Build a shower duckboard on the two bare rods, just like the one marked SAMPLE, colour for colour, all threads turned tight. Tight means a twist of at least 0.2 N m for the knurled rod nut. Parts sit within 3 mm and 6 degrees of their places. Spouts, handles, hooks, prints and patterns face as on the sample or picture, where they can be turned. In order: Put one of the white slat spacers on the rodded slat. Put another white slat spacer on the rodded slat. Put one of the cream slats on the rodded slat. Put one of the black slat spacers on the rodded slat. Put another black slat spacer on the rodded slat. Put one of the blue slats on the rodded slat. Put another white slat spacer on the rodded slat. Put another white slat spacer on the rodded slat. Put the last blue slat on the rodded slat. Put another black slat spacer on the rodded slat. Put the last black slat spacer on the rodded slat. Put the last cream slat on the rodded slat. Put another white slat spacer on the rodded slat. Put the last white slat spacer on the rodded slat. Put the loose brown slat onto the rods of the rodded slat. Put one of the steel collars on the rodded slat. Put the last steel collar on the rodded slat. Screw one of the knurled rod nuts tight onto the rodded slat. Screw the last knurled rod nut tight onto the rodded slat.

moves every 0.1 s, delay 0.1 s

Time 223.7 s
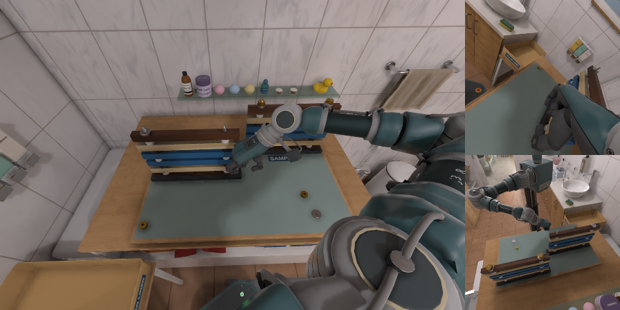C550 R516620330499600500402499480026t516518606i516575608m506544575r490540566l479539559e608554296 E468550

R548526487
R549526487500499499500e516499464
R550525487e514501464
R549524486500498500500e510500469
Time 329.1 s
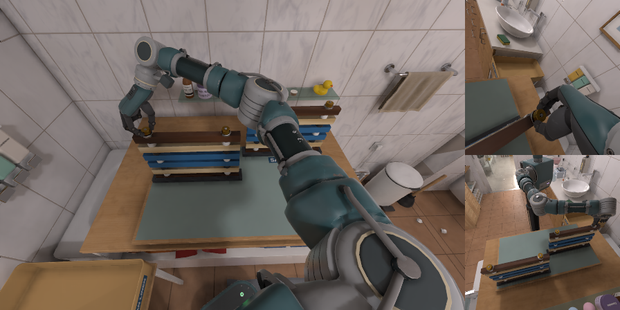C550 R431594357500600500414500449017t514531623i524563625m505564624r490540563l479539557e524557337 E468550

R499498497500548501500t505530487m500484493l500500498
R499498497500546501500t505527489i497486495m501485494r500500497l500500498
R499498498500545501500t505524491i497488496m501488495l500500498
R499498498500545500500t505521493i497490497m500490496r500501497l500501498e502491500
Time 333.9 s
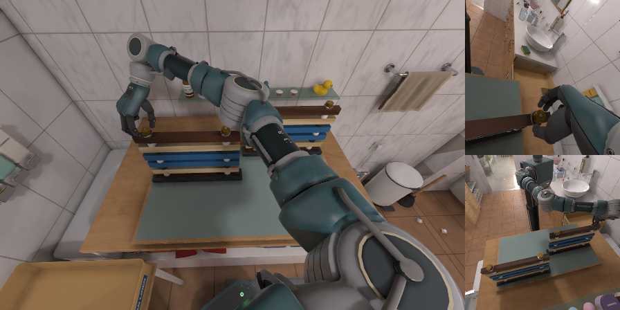C550 R431594357499600500446499416035t515522624i524572625m506572626r490540566l478539560e506555333 E468550

R499499498500501499500t500510500i500490500
R500499499500503499500t500504500i500495500m500494500
R501499498501509500500t500499500i500498500m500497500
R501500498501518501500t501511497i499495498m500495498r500500499l501500499
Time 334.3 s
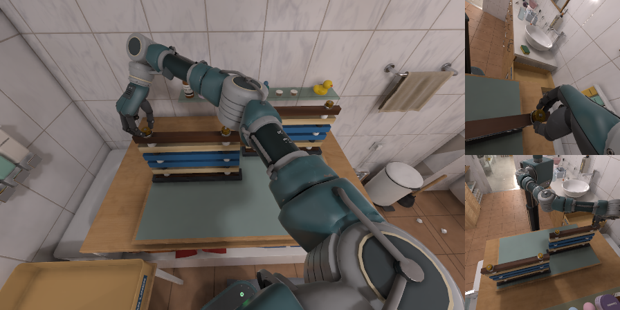C550 R431594357500600500444500417022t515527625i524565626m506565626r490540566l478539560e508555334 E468550

R501500498500529501500t502524492i498489496m500490495r500500497l501500497e537501510
R500499498500538500500t503525491i498488496m500489495
R500498498500545500500i498487496m500489495r500500497l501500497
R499498498500549501500t504525490i497486495m500487494r500500497
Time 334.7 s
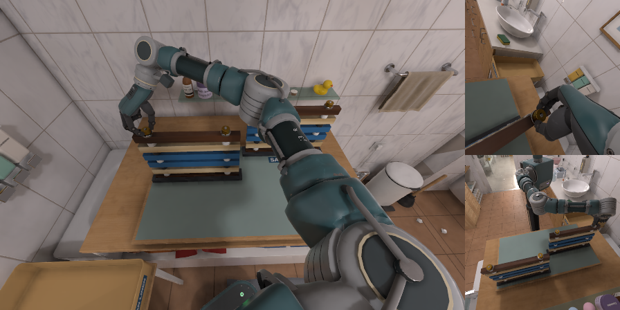C550 R431594357501600500414501449017t514531623i524563625m506564625r490540563l479539557e524555338 E468550

R499498497500549501500t505528489i497485495m499486494l500500498e534486502
R499498497500546501500r500500497l500500498
R499498497500545501500t505526490l500500498
R499499498500545501500t504524491i498486496m500488495r500501497l500501498e505489499
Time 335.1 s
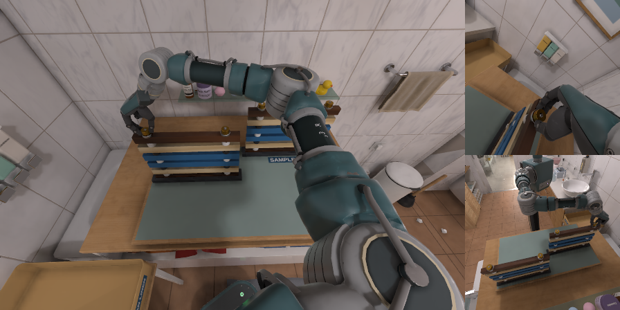C550 R431595357501600500401501513017t514531624i524563625m505563625r490540560l479540554e535549338 E468550

R499499498500546501500t504522492i498488496m500489495l500501498e493496500
R499499498499549500500t504520493i498489496m500491496l500501498
R499499498499552500500t504517495i497490497m500492497r499501499
R499499498500553500500t504516495i497491497m501493497l500501499e464489496
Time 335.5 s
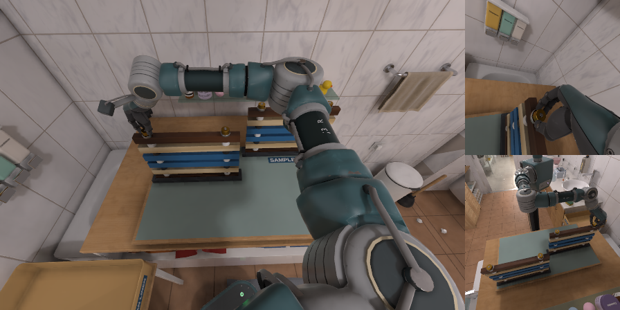C550 R431596357500600500430500571017t514531624i525563625m505563624r490541557l479541552e530547338 E468550

R499499498500552500500r500501499
R499499498500552499500t504515495r500501499e454491491
R499498498499553499500t504517495i498490497r500502499e450491488
R499498498500553499500t504519494i498489496m500492497
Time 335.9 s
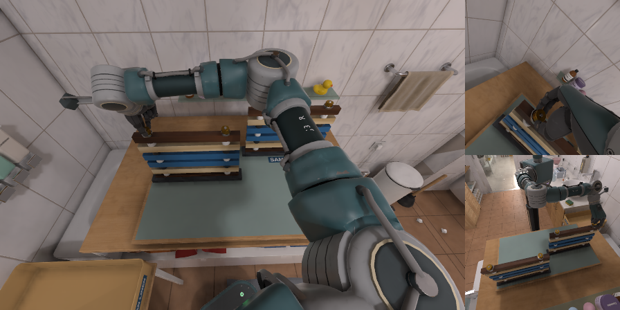C550 R431595357500600500495500600018t515530624i524563625m506563625r490542556l478542551e513542335 E468550

R499498498500549500500
R500498497500540500500e463501486
R500498497499527499500e473492487
R500498497499514499500
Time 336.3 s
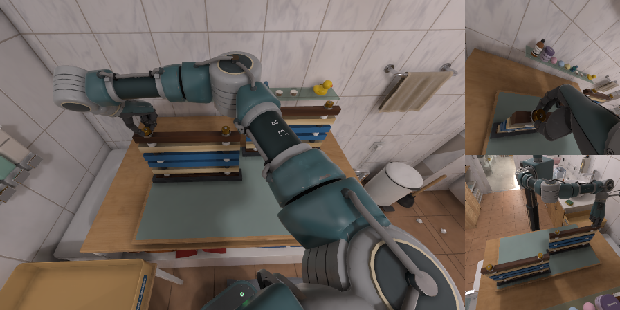C550 R431595357500600501554500584017t514530624i524563625m506563625r490543556l478542551e499542329 E468550

R500498497
hold
Rt503513496i498491497m500494497
Rm500494498
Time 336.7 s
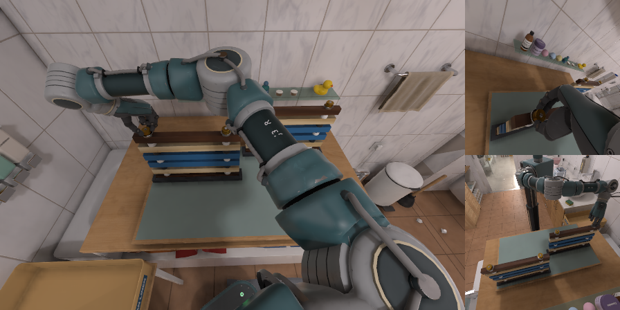C550 R431594357500600500560500580018t515530624i524563625m506563625r490543556l478542551e498541329 E468550

hold
R499497497
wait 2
Rt503515495i498490497m500493497
Rt503518494i498489496m500492496
Rt503515495i498490497m500493497
Rt501506499i499496499m500497499
R500497497500498500500t500499500i500501500m500501500
R500497497500494500500t500499500i500501500m500501500
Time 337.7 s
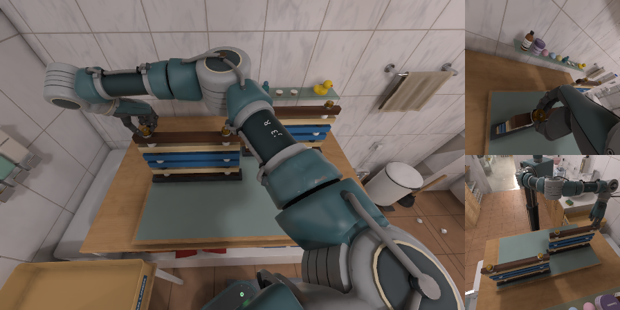C550 R431594356500600499559500580020t515530624i524565626m506564625r490543556l478542551e498541329 E468550

R500498498500488500500t500498500i500501500m500502500
R500500499500477500500t500498500i500502500m500502500
R500500499500465500500t500495500i500505500m500505500r500499501l500500501
R501500499501455500500t500494500i499506499m500506499r500498503l500499504e539495513
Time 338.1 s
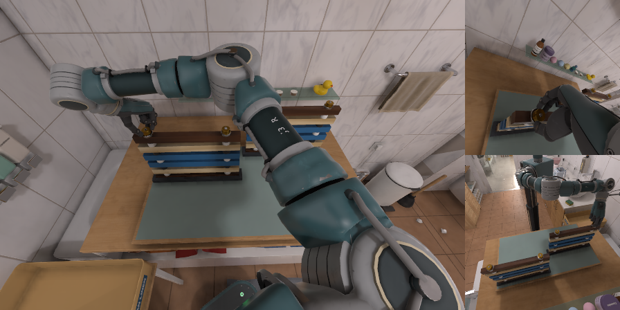C550 R431594357500600499532500595026t515527624i524568626m506568626r490543556l478542551e506540332 E468550

R501499499501450500500r500497504l500499503
R501500499500448500500i500501500m500501500r500499506l501498505
R500500499500447500500r500499504l500500503e545506509
R500501499500447500500l500500503
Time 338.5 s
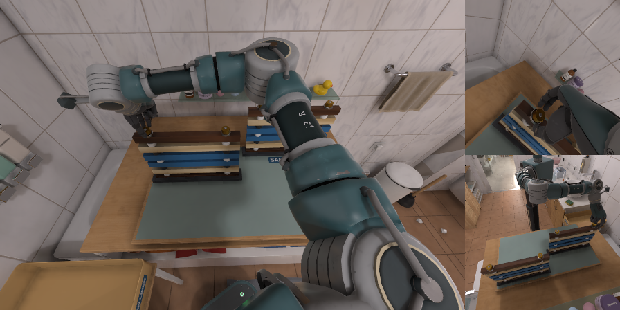C550 R431594357501600500462500592034t515522624i524572625m506572625r490540562l478540557e523540337 E468550

R500500498500448500500r500500502
R500501498500451500500r500500502
R499499499500454501500r500500502l501500501
R499500500500456501500r500500502
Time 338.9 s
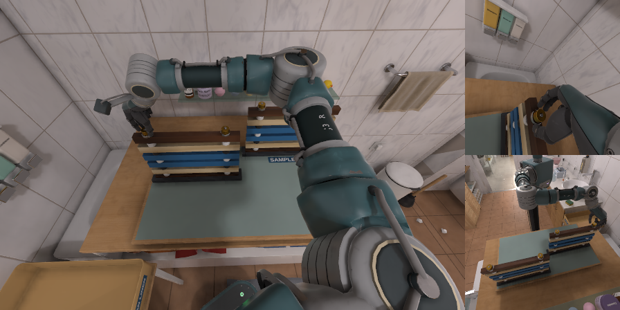C550 R431594356501600500411500546034t515522624i524571625m506572625r490540565l478540558e534545338 E468550

R500500500500456500500
R500500499500456500500l500499501
R499500498500452500500e476525500
R499500498500449499500
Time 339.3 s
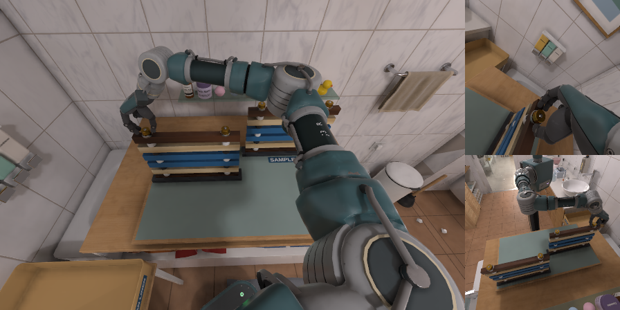C550 R431594357500600500401500484034t515522624i524571625m506572625r490540566l479539559e531553338 E468550

R499501498500447499500
R499500498500449500500
R500500497500457500500
R501499497501468500500
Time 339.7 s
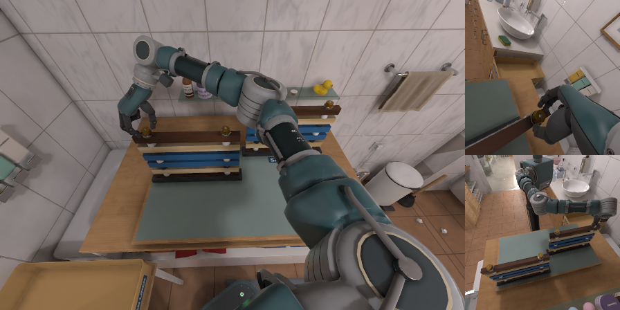C550 R431594357500600499434499425034t515522624i524571625m506572625r490540566l478539560e512556335 E468550

R501498498501483500500
R501499499501494500500
hold
hold
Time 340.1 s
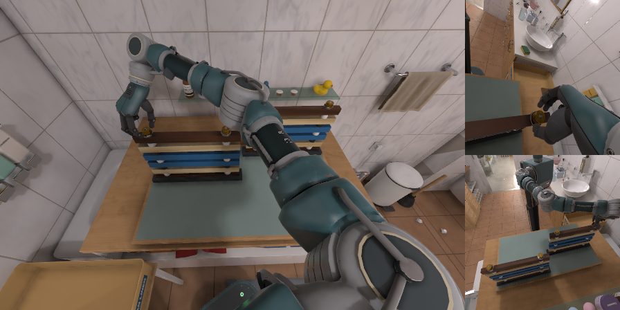C550 R431594357499600500446499416034t515522624i524571625m506572625r490540566l478539560e507555333 E468550

hold
hold
R499500498
R500501498
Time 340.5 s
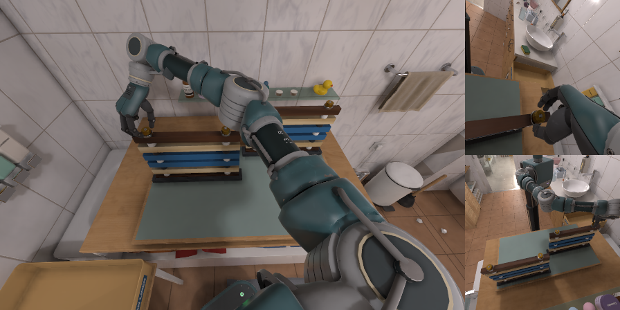C550 R431594357499600500446500416034t515522624i524571625m506572625r490540566l478539560e506555333 E468550

hold
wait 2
Rt500502500i500497500m500497500
Rt500508500i500495500m500491500
R500499498500501500500t500509500i500495500m500495500
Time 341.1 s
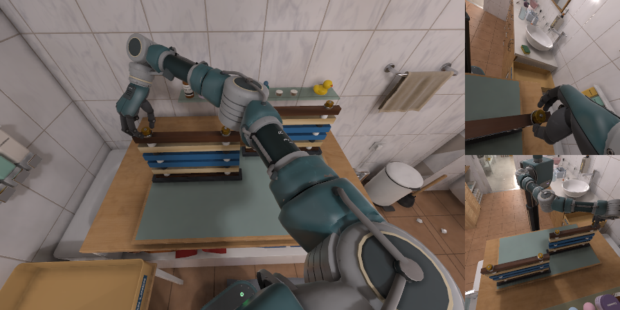C550 R431594357499600500446500416031t515523624i524570625m506570625r490540566l478539560e506555333 E468550

R500499498500503500500t500503500i500495500m500495500
R500499498500509500500t500497500i500495500m500497500
R500500497500517500500t501513496i499494498m500493497r500500499l501500499e520500507
R500500498500529500500t503529490i498489496m500487494r500500497l501500497
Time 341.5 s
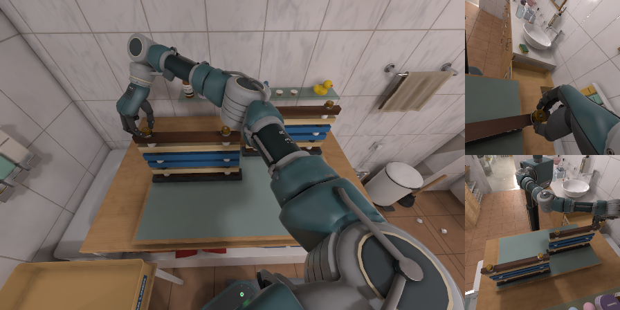C550 R431594357500600500439500421022t514527624i524563625m506563625r490540566l478539559e511556335 E468550

R500499498500538500500t505537484i497484493m499484492
R500498498500545501500t505534485m499485493r500500497l501500497
R500498498501548501500t505530488i497485495m500486494r500500497
R499498497500548501500t504522492i498488496m501489495r500500497l500500498e533487503
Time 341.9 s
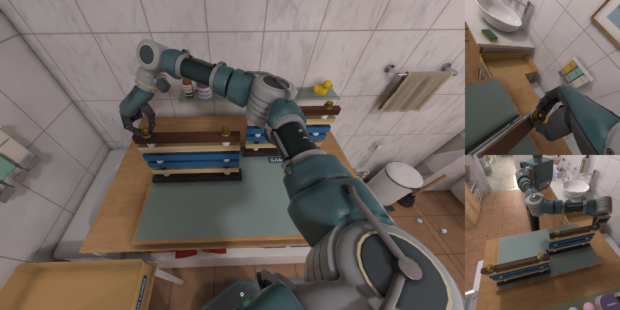C550 R431595357500600500407500464016t514531623i524563625m505562624r490540562l479539556e528556338 E468550

R499498497500546501500t504523492m501488495r500500497l500500498
R499498497500545501500t504523492r500500497l500500498
R499499497499545500500t503521493i498488496m500489495l500501498e502492500
R499499498499546500500t503518494i498490497m499490496r500501498l500501498
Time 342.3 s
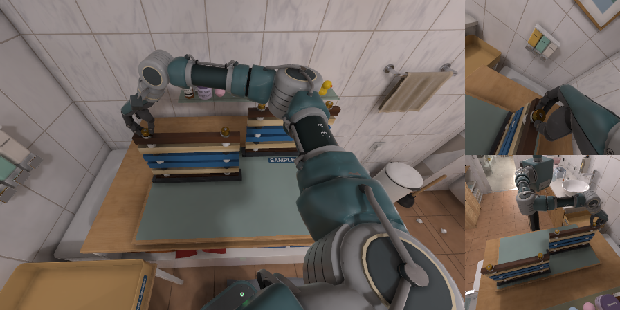C550 R431595357500600501404500528017t514530624i524563625m506562625r491540559l479539553e535550338 E468550

R499499498500548500500t503517494m499491496
R499499498500551500500t503517495i498491498m500492497l500501499
R499499498500552500500i498491497m500491497r499501499
R499499499500552500500t504519494i498490497m500491496l500501499e460494495
